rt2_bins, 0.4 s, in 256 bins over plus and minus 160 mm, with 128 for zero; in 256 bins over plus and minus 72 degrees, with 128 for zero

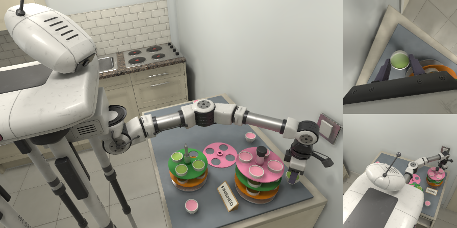R 882 -231 73, 1 0 -100, -71 -71 0, 49. Base. Camera 363 -662 808, 13 81 -58, 97 -23 -11

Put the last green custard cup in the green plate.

0 123 140 197 128 128 124 164 128 128 128
